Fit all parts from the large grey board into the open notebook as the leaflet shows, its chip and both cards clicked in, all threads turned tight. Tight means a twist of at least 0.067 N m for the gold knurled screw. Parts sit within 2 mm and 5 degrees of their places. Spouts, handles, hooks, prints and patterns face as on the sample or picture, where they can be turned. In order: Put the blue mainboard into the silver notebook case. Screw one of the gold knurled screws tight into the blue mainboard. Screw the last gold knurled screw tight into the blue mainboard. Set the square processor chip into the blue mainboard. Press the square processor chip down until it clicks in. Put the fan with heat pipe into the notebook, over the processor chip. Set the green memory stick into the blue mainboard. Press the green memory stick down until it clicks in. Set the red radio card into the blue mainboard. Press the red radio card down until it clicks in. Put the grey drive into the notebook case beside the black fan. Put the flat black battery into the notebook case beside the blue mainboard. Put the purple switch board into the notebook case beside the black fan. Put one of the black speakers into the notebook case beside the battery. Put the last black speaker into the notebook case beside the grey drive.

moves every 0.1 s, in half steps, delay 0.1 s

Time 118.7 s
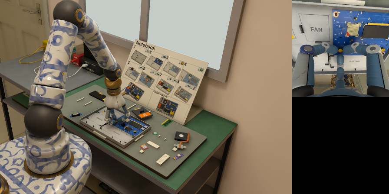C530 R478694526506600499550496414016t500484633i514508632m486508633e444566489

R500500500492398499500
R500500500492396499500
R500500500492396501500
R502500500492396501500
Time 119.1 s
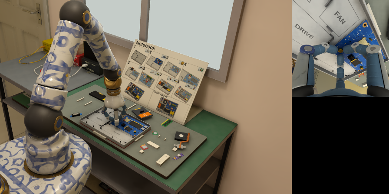C530 R478694527507600500597493476016t500484633i514508632m486508633e450565486

R500500500492396501500
R500498500492396501500
R500498498492398501500
R500500500492398501500
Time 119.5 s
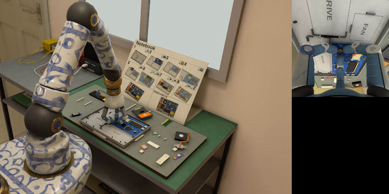C530 R478694526506600500584495554016t500484633i514508632m486508633e456565483

R500500500492396501500
R500500500492396501500
R500500498492396501500e536506484
R500500500494396501500
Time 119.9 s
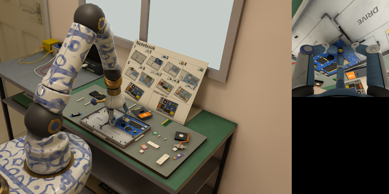C530 R478693526506600499520499598016t500484633i514508632m486508633e462566480

R500500500494396501500
R500500500492398499500
R500500500492398499500
R500500500492396501500
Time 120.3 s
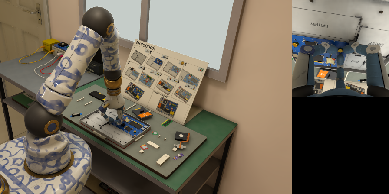C530 R478693526507600499443504582016t500484633i514508632m486508633e469567476

R500500498492396501500
R500500500494396501500
R500500500494396501500
R500500500492396499500
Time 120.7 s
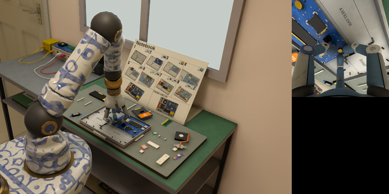C530 R478693526506600500401506516016t500484633i514508632m486508633e476570473

R500500500492396499500e536520484
R500502500492396501500
R502502498494398501500
R500502500494396501500
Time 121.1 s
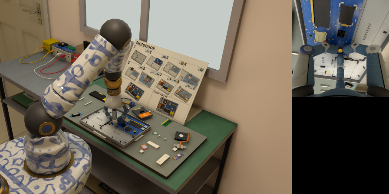C530 R478693526506600499420505440016t500484633i514508632m486508633e484574469

R498502500494420499500
R500502500498462500500
hold
R500500500500500500500
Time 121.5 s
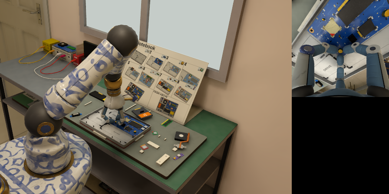C530 R478694526506600500465502406016t500484633i514508632m486508633e488577467

hold
hold
Rt500506500i496498500m505497499
hold
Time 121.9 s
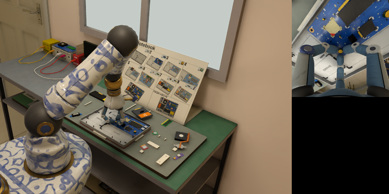C530 R478694526506600499466502406016t500484633i514508632m486508633e488577467

Rt500505500i496498500m505497500
Rt500500499i496498500m504498500
Rt500500499i498499500m500500499
Rt500504497i495497496m505497496
hold
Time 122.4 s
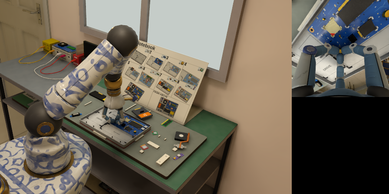C530 R478694526507600499465502406006t500489632i510505633m491505633e488577467

hold
R500500500502526500500i496498497
R500500500504570499500
R500502500506600501500
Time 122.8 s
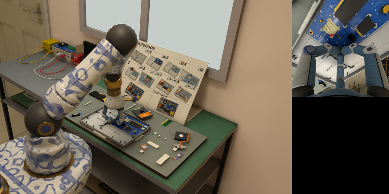C530 R478694526507600500451503413005t500489632i510505632m491505632e487577468

R502502500508610501500m504497497
R502502498508610499500
R500502498508610499500e470484515
R500500500508610499500
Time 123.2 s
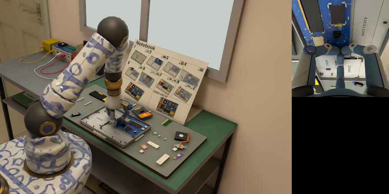C530 R478694526507600500403506478005t500489632i510505632m491505632e480572471

R500502500508608501500i496499498
R500502500508608501500
R500500500506610501500t500505497i495499497m505497496
R500500500506610501500i494498497m506496496
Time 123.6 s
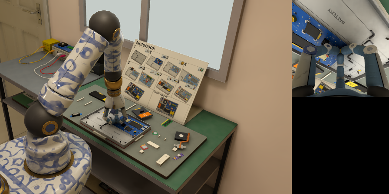C530 R479694526506600500419505558005t500489632i510505632m491505632e474569474

R498502500508608499500
R500502500508608499500t500506496i492497496m507495494
R500502500508608501500
R500502500508608501500t500507496i491496495m509494493
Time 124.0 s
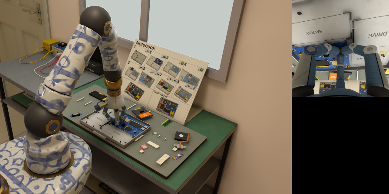C530 R478694526506600500489501599005t500490632i510505632m491505632e466567478

R500502500506608499500
R500502500506608499500t500508495i490496494m510493492
R500502500508608499500i489495493m510492491
R500502500508608499500t500509494i488495492m511492490
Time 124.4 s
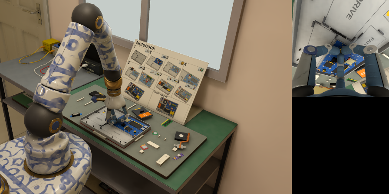C530 R478694526506600500567496575005t500490632i510505632m492506633e460566482

R500502500508608501500
R500502500508608501500t500510493i487494491m512491489e478500512
R500500500508608499500i486494490m513490488
R500500500508610499500t500511492i485494489
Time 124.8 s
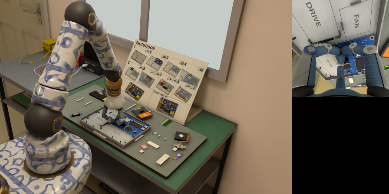C530 R478694526506600500600494501005t500490632i511505633m492506633e454566485

R500502500508610499500i484494488m513489487
R500502502508608499500t500512491i483494487m513488486
R500500502508608499500i481495487m513487486
R500500500508610501500i480496486m513485485
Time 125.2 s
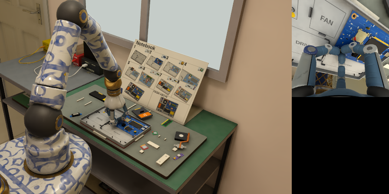C530 R478694526506600500567496426005t500490632i512503633m493508632e447566488

R502500500508610501500t500513490i479496485m514485484e476506512
R502500500508608499500i479496484m514484483
R500500500508608499500t500514489i478496484
R500500500506592501500t500515488i477496483m515482482
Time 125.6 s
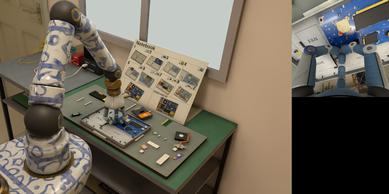C530 R478694527506600500490501401006t500490632i512503633m494509632e440567491

R502500498504560501500i476496482m515481481
R502500498502532500500i476497482m514481482
Rt501516486i474496480m516480479
Ri474497479
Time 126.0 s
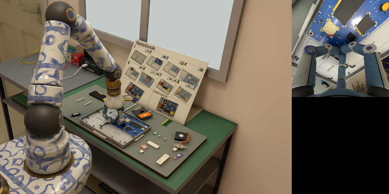C530 R478694527506600500452503413006t500490632i512502633m494509632e436569493

Rt501517486i473497479m516479478
Rt501517485i472496478m517478477
Rt500509493i485496490m511489489
Rt500500499i500499500m501500500
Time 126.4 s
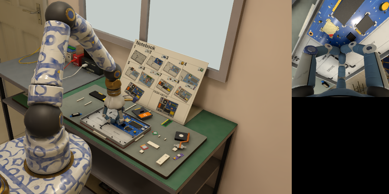C530 R478694527506600500452503413006t500490632i512502633m494509632e436569493

Rt500499500i501500500m499501500
Rt500498500i502501500m498501500
Rt500497500i503502500m498502500
Rt500496500i503503500m496502500
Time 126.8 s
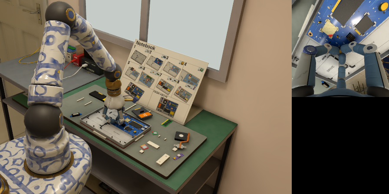C530 R478694526506600500451503413009t500489632i513502633m493509632e436569493

Rt500495500i502504500m494501500
Ri501504500m495499500
Ri500503500m496498500
hold
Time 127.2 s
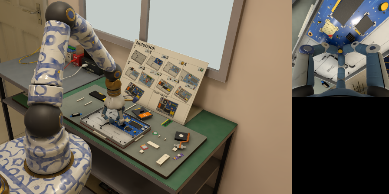C530 R478694526506600500452503413017t500483633i515507633m487510632e436569493

hold
hold
R500494500
R500486500
R500480500
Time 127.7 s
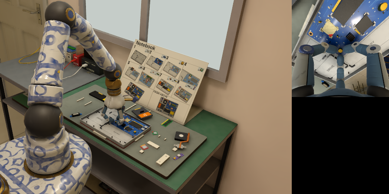C530 R478694526506600500452503413018t500483632i515508633m486509632e436569493

R498478500
R498482500
hold
R502498500
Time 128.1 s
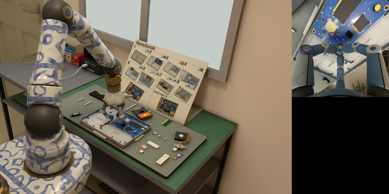C530 R478690526506600500452503413018t500483632i515508633m486509632e434567491

hold
hold
R512494498500496500500t500495500i504503499m495502500
R527492493498488500500t500494500i505504499m494503500
R552494485498478502500t500495500i504503500
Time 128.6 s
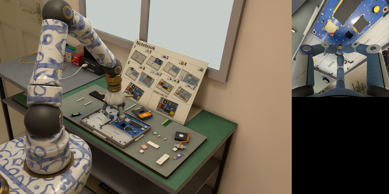C530 R479689526506600500453503412020t500482632i516508633m485509632e435566490

R572496479499470504500
R587498475499464504500
R593500474497460505500
R595500473499458504500
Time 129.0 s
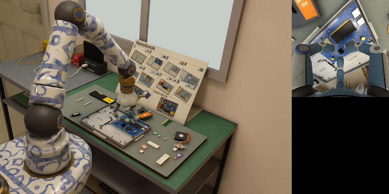C530 R494688523503600501473501404030t500477632i520511632m480512632e446567490

R595500473499460504500
R589502474499462504500
R579504478500466502500
R556510484500476502500
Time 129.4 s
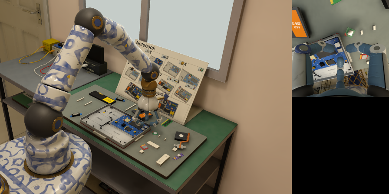C530 R515688517499600500504500400030t500477632i520511633m480512632e462572488

R531514491500486500500
R514508498
R502502500
hold
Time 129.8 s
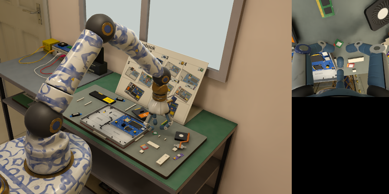C530 R523691515499600500516500401030t500477632i520511633m480512632e469575488

hold
R498512502
R496524503502502502500
R496530501
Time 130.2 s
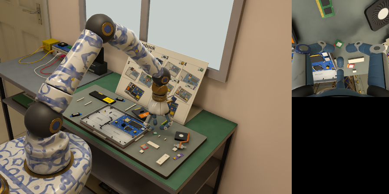C530 R523692515499600500516500401030t500477632i520511633m480512632e469576488

R496532501
R498524500
R500516500
R500508500
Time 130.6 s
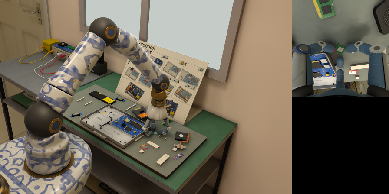C530 R522698516498600501515501401030t500477632i520511633m480512632e471579490

hold
hold
Rt500504500i498499500m502499500
Rt500506500i496498500m504498500
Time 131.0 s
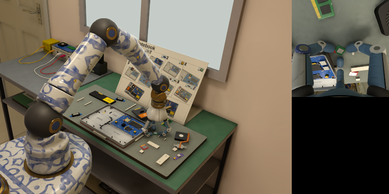C530 R522699516498600501515501401030t500477632i520511633m480512632e472579490

Ri496498500m504498500
Rt500504500i496498500m504498500
Rt500499499i498499499m501499499
Rt500501498i496497497m504498497
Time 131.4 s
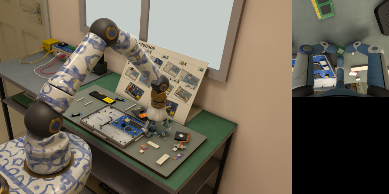C530 R522699516498600501515501401023t500482633i517510634m482510633e472579490

Rt500502498i495497496m505497496
Rm505498497
hold
R500496500
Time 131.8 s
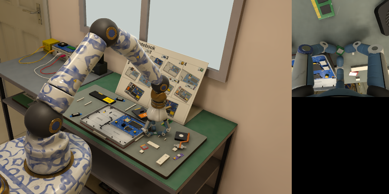C530 R522699516498600501515501401023t500481632i517509633m482510633e472579490

R500490500
R500488500
R500488500
R500486500
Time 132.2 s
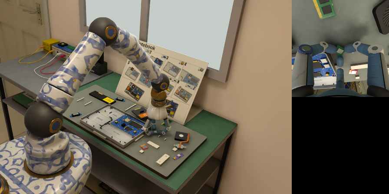C530 R522697516498600501515501401023t500481632i517509633m482510632e471578490

R500484500
R500488500
hold
hold
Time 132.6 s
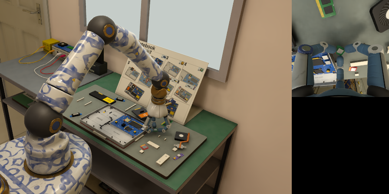C530 R522694516498600501515501401023t500481632i517509633m482510632e470577489

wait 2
R496484501500498500500
R489468506500492500500
R461468521500474500500
R434478538500454500500
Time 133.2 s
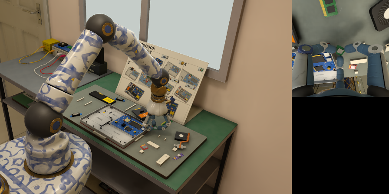C530 R521691516499600501518501402023t500481632i517509633m482510632e468575488

R415488547502442498500
R409496550502436500500
R411504548500438500500e474488501
R420512544500446500500
